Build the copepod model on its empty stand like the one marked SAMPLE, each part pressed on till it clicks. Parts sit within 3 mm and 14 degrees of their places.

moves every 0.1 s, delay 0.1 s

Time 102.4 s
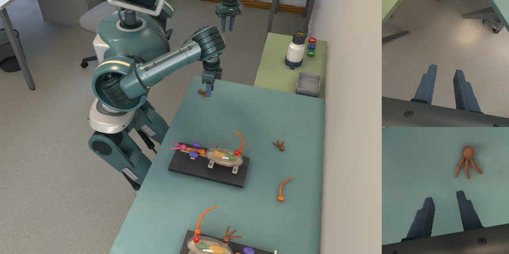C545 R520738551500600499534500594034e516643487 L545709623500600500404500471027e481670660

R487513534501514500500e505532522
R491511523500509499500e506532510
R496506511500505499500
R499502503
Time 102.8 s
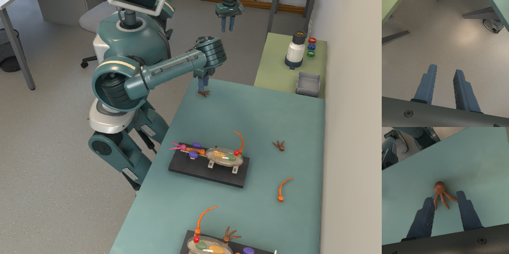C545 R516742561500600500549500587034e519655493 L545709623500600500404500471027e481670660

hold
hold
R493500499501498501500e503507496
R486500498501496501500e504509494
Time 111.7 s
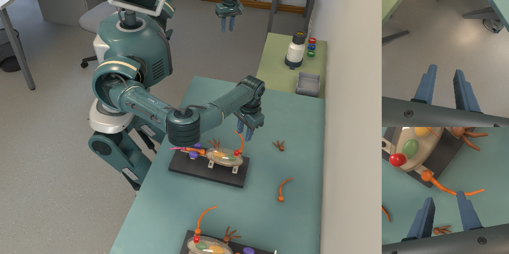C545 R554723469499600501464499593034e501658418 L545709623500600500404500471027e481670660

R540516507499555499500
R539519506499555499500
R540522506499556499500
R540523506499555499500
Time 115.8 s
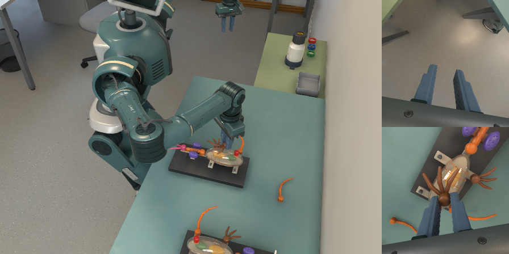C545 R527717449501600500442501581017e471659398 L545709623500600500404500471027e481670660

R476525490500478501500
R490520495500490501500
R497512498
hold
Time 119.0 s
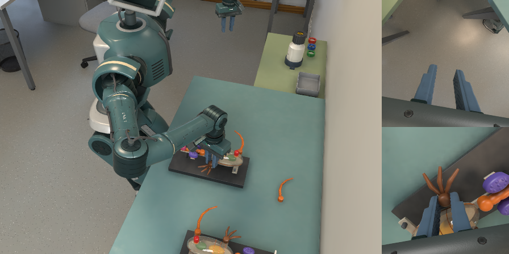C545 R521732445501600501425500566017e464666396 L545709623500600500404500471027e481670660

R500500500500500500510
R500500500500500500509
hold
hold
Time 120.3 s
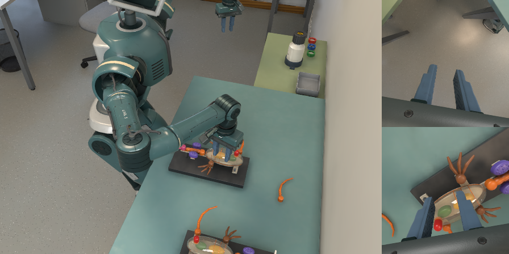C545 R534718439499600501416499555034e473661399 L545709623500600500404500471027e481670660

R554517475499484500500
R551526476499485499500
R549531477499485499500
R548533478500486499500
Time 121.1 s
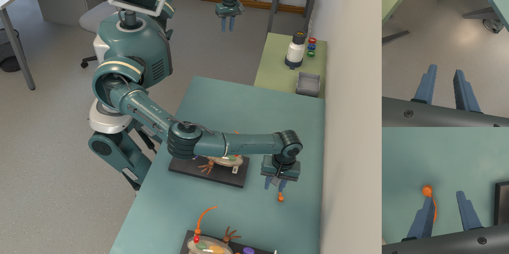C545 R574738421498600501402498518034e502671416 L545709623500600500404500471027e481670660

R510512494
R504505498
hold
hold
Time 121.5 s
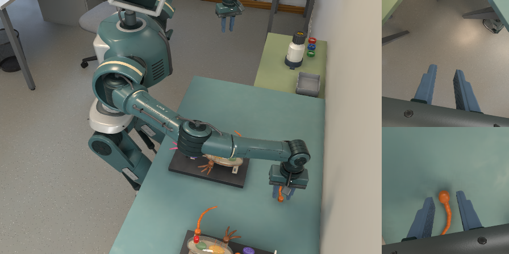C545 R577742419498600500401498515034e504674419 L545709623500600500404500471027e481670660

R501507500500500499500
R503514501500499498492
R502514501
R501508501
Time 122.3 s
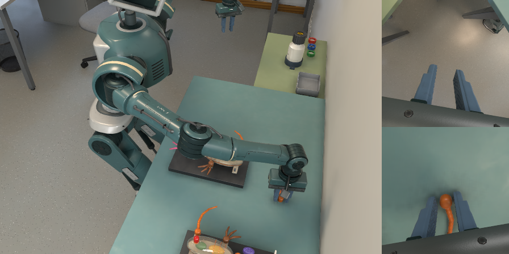C545 R578747419500600500401500514021e504676420 L545709623500600500404500471027e481670660

hold
R500500500
hold
hold
R499492501500503500500
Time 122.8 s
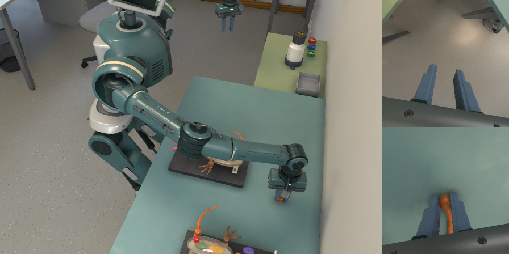C545 R578747419500600500401500514017e504676420 L545709623500600500404500471027e481670660

R496484502500509500500
R491480504500522500500
R485482507500535500500
R481483509499545500500e484482485
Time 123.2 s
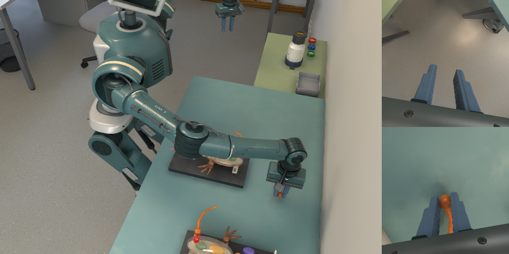C545 R575740421500600500409500542017e500671415 L545709623500600500404500471027e481670660

R478482511499552500500
R477483512500555500500
R477484511500555500500
R477485511500555500500
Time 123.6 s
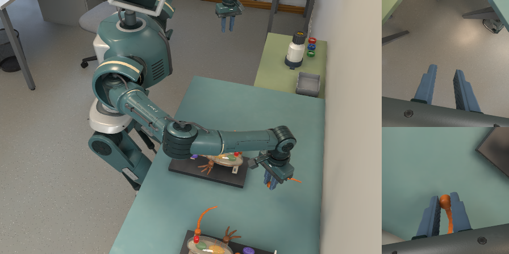C545 R565733426500600500464500593017e493665409 L545709623500600500404500471027e481670660

R477485512500556500500
R478487512499555500500e484489491
R478488511499555500500e485490492
R478489511500555500500e484491492
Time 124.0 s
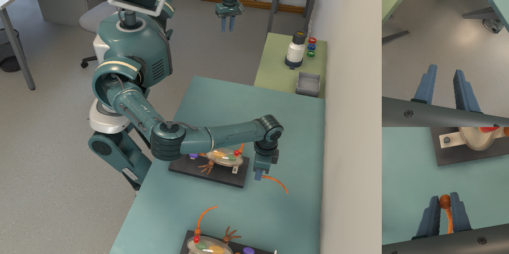C545 R556727431500600499542501591017e486661405 L545709623500600500404500471027e481670660

R477489511500556500500e485492493
R477490512500556500500e485493493
R478491511499554500500e486494494
R480494510500549500500e488496495
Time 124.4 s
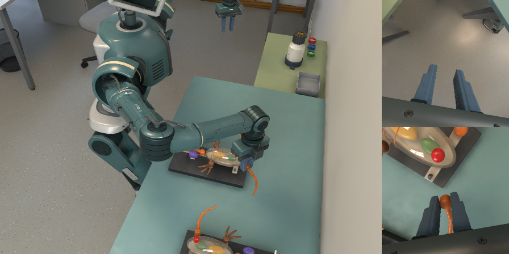C545 R546723436500600500595500532017e479658402 L545709623500600500404500471027e481670660

R483497509500543500500
R488504506500532500500
R492512503500519500500
R496510502500508501500
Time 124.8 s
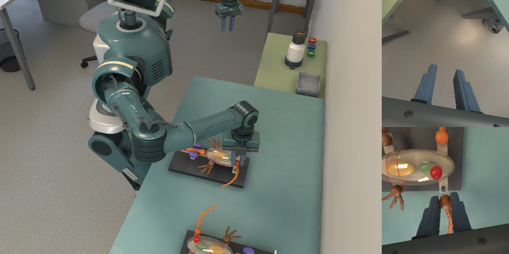C545 R540725439500600500599500484017e476658401 L545709623500600500404500471027e481670660

R499504501
R501500500500500500500
hold
hold
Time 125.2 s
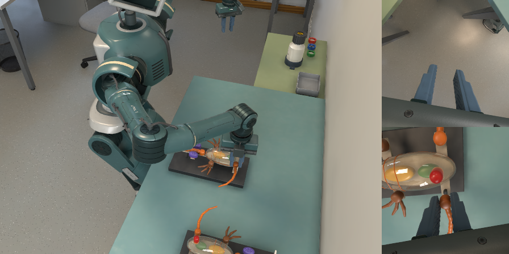C545 R540725439500600500599500484017e476658401 L545709623500600500404500471027e481670660

hold
R500504500
R500508500501500499500
R500510501
R500509501
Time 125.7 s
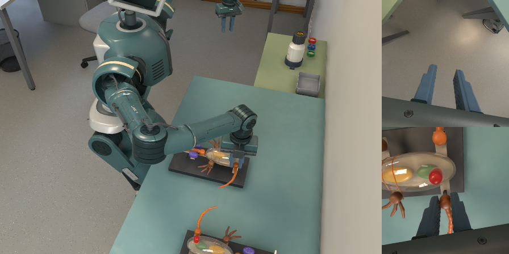C545 R540727439501600501599500484017e476660400 L545709623500600500404500471027e481670660

R500507502
R500505502
R500505501
R500505500
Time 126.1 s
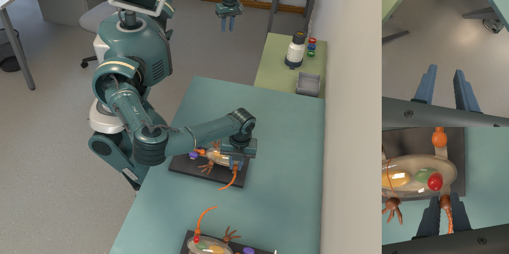C545 R540730439501600501599500484017e477660400 L545709623500600500404500471027e481670660

R499508500
R499511500
R498513501
R497517501
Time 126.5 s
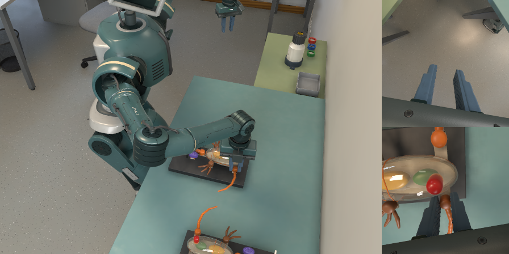C545 R540732439501600501599499484017e477661400 L545709623500600500404500471027e481670660

R496518501
R496518501
hold
hold
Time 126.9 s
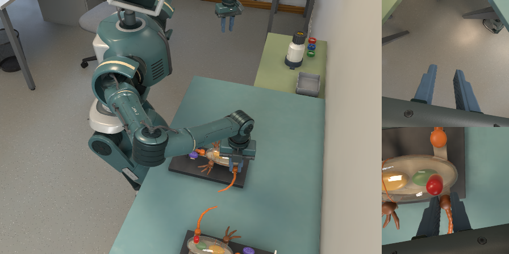C545 R540732439502600500599498484017e477661400 L544709623500600500404500471027e481670660

R497511501502499503500
R498505501502499504500
R498501501
R499498500
R499497500
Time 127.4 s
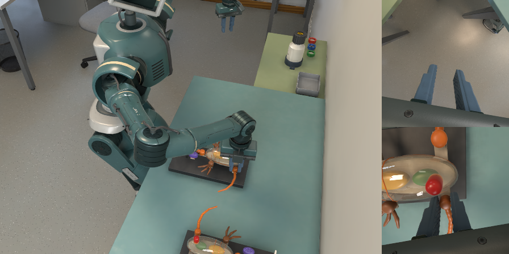C545 R540732439500600502599500485017e477661401 L545709623500600500404500471027e481671660

hold
hold
R500500500500500500500
hold
hold
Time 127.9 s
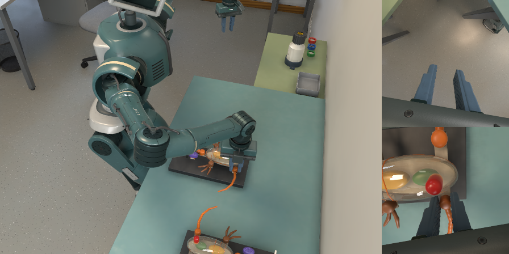C545 R540732439500600502599500485017e477661400 L545709623500600500404500471027e481670660

hold
R499500500500500500510
hold
hold
hold
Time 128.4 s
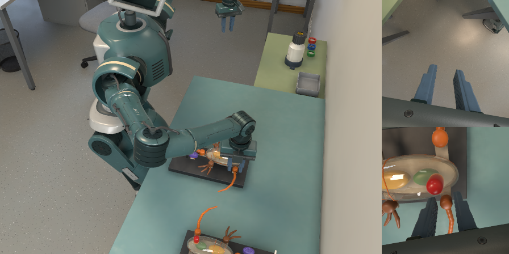C545 R540732439500600502599500485027e477661400 L545709623500600500404500471027e481670660

R500497500 L500500500500500500540
R500490500500500501500 L500500500500500500540
R500481501 L500500500500500500540
R500472503 L500500500500500500540
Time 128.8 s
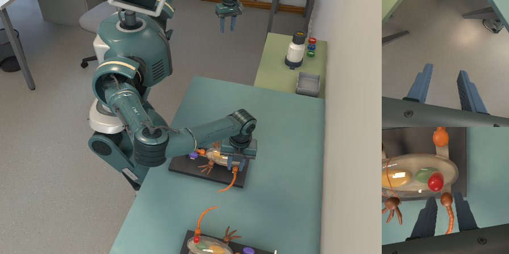C545 R540728439499600502599501485027e477660400 L545709623500600500404500471047e481670660

R499466510500498500500 L500500500500500500533
R497465524500495500500
R495470539500492500540
R493477550499490500540e521482516
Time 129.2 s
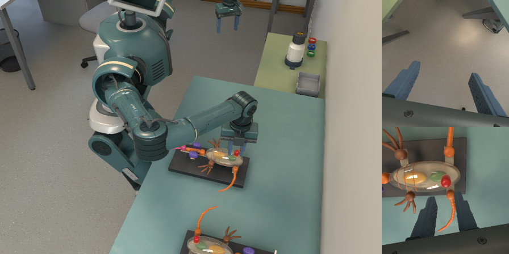C545 R539714449499600502600501491027e479655403 L545709623500600500404500471080e481670660

R492482556499489500540e526480521
R492486557500489500540
R492489558501488500535
R492492559501488500500
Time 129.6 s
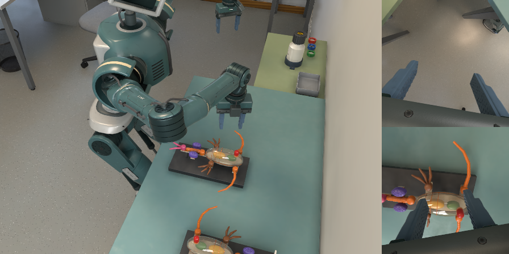C545 R535708473499600500600501508063e491648412 L545709623500600500404500471080e481671660

R492493560500488500500
R492495560500488500500
R492498558500489500500
R493500553500490500500e524491541
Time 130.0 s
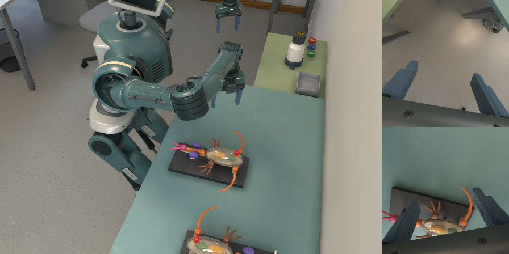C545 R532706498499600499597501525080e504643429 L545709623500600500404500471080e481671660

R495501545501491500500
R496502534501493500500
R497502522501496500500
R499501510500498500500
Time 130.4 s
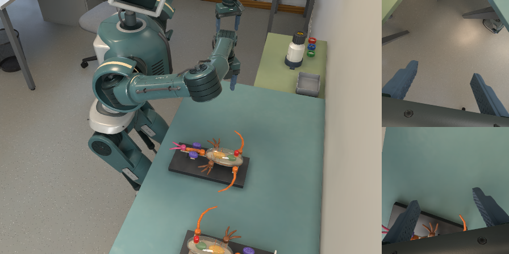C545 R530707513499600500594501535080e511642441 L545709623500600500404500471080e481671660

hold
R500500500
hold
hold
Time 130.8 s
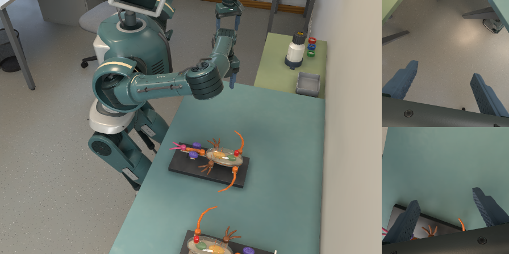C545 R530707514499600500594501535080e511642442 L545709623500600500404500471080e481671660

hold
hold
hold
hold
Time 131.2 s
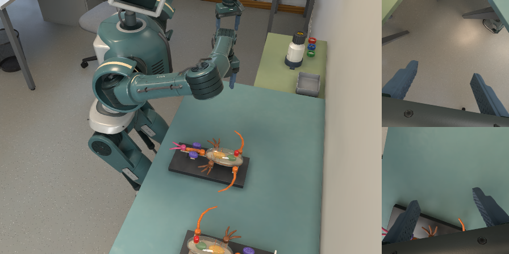C545 R530706514499600500594501535080e511642442 L545709623500600500404500471080e481671660

hold
hold
hold
hold
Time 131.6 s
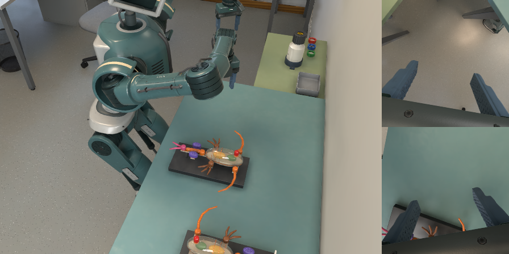C545 R530706514499600500594501535080e511642442 L545709623500600500404500471080e481671660

done
